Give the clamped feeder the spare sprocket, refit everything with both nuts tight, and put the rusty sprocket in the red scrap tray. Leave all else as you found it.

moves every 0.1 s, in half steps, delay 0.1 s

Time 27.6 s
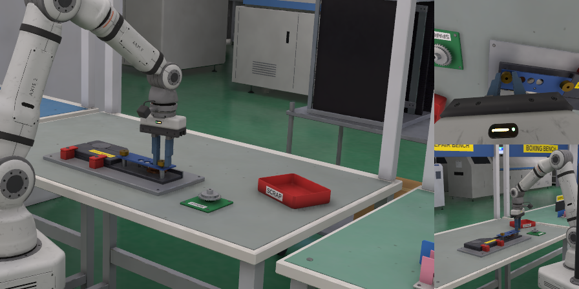C515 R472634702501600500403500523023e414526646

R499496502502380501500
R499496502502380501500
R499496502500380502500
R499496502500382502500
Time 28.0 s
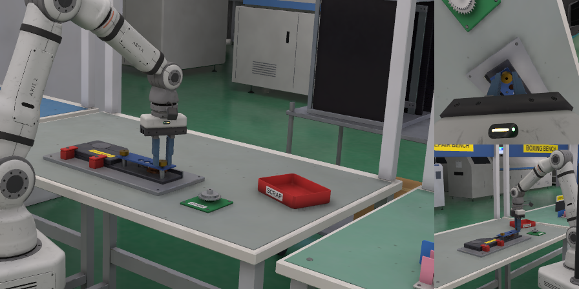C515 R472634702500600501417500444023e415526646

R499496502500382502500
R498496500500380502500
R498496500500380502500
R498496500500384502500
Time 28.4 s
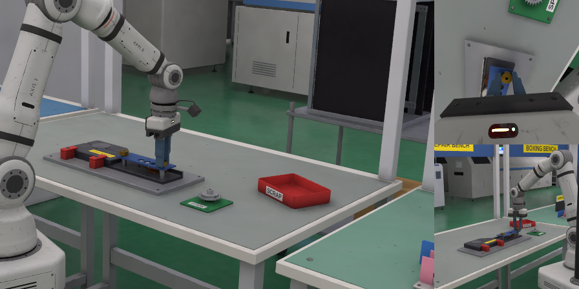C515 R472633702500600500476500403023e415526646

R498496500500396502500
R498496500500414502510
R498496500500448502508
hold
